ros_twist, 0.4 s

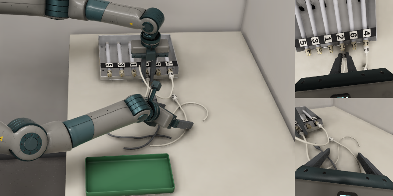R 862 194 17, 53 58 -62, 73 -68 0, 116. L 763 373 40, -1 9 -100, 99 12 0, 18. Camera 723 -1000 1102, 2 76 -65, 100 1 5

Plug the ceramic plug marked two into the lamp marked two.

right_twist: {linear: {x: 0.001, y: -0.001, z: 0.000}, angular: {x: 0.00, y: 0.00, z: 0.00}}
right_gripper: {position: 0.116}
left_twist: {linear: {x: -0.004, y: 0.019, z: 0.001}, angular: {x: 0.01, y: -0.01, z: 0.00}}
left_gripper: {position: 0.000}
